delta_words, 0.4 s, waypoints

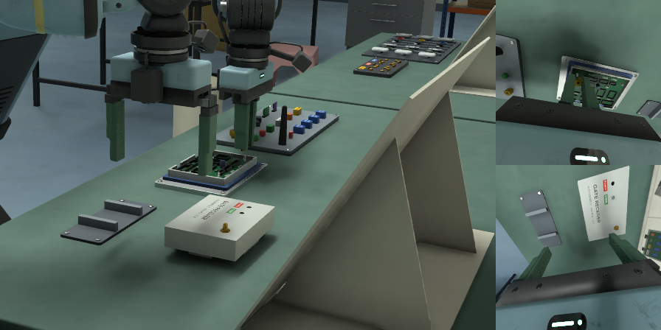R -92 298 959, 1 100 0, 92 -1 -38, 109. L 11 358 1265, 0 100 -1, -38 -1 -93, 14. Base. Camera 412, 1 30 95, 100 -5 0

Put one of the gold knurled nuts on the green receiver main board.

L right 2 down 4 away 2 close 14 B500500500
